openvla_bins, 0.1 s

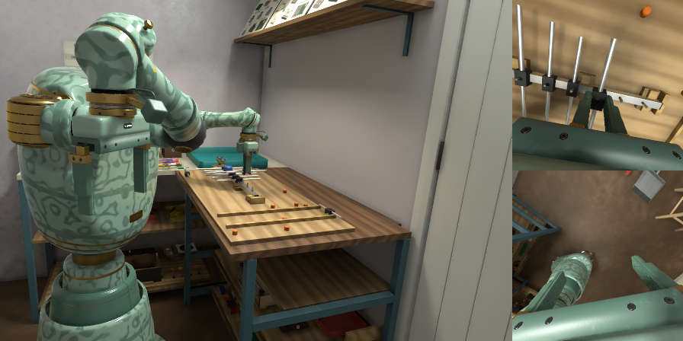R -213 37 532, -6 97 23, -30 20 -93, 110. L -39 -5 1463, -5 97 23, 38 23 -90, 21. Base. Camera 440, 6 -97 -23

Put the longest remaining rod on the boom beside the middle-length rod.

128 128 128 128 128 128 255 127 130 128 128 128 128 0 128 128 128
